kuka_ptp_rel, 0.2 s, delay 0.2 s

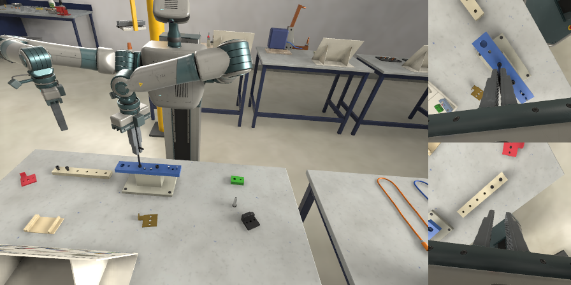R joints 120 71 -104 126 -74 96 102, 443 -380 207, 0 0 -100, -74 -68 0, 24. L joints 115 7 -107 100 113 -74 147, 525 -62 180, 0 0 -100, -88 47 0, 5. Torso joints 681. Base. Camera 1182 224 724, -81 0 -59, -5 100 6

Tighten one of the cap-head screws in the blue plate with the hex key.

L: PTP_REL {A1 -0.37, A2 -0.11, A3 -0.26, A4 0.12, A5 -0.43, A6 0.36, A7 0.22}
L: GRIP(0.0)
